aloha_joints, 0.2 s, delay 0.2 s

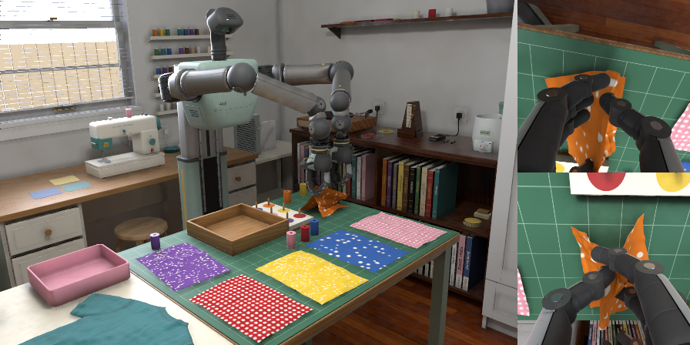R joints 100 -4 -122 70 -63 20 -19, 571 33 90, -1 -1 -100, -100 -9 1, 0, tips 0 3 142, 23 -3 145, 0 21 146, -23 11 146. L joints 96 30 -111 91 -71 4 -23, 559 173 89, 0 -1 -100, 99 10 0, 5, tips 0 4 145, 23 -3 147, 0 -18 147, -23 -22 147. Torso joints 753. Base. Camera 1647 -1204 624, -72 64 -27, 67 74 -4
[1.673, 0.524, -1.943, 1.591, -1.240, 0.076, -0.401, 0.04, 0.000, 0.004, 0.145, 0.023, -0.003, 0.147, 0.000, -0.018, 0.147, -0.023, -0.022, 0.147, 1.747, -0.076, -2.126, 1.227, -1.093, 0.350, -0.327, 0.00, 0.000, 0.003, 0.142, 0.023, -0.003, 0.145, 0.000, 0.021, 0.146, -0.023, 0.011, 0.146, 0.753, 0.000, 0.000, 0.000]

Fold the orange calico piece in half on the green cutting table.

[1.673, 0.526, -1.942, 1.597, -1.241, 0.074, -0.398, 0.00, 0.000, 0.005, 0.145, 0.023, -0.003, 0.147, 0.000, -0.010, 0.147, -0.023, -0.012, 0.147, 1.747, -0.076, -2.126, 1.227, -1.093, 0.349, -0.327, 0.00, 0.000, 0.003, 0.142, 0.023, -0.003, 0.145, 0.000, 0.020, 0.146, -0.023, 0.010, 0.146, 0.753, 0.000, 0.000, 0.000]
